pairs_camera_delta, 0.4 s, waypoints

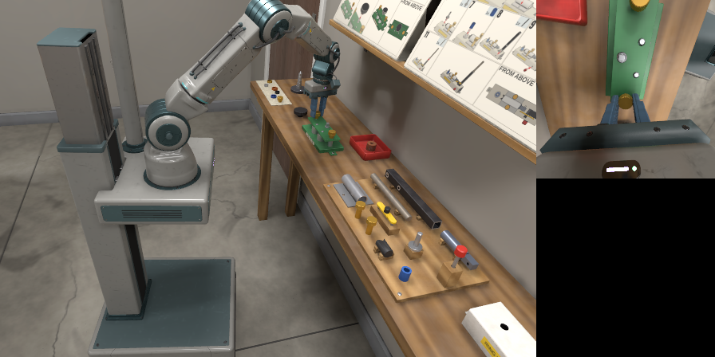R 178 -238 1395, -6 81 58, -89 22 -40, 24. Base. Camera 679, 6 -81 -58

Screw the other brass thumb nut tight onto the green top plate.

position x=+1 y=+0 z=-1 rotation rx=-3.8 ry=+43.8 rz=+31.1 grip=-10 | base forward=+0 left=+0 turn_left=+0.0
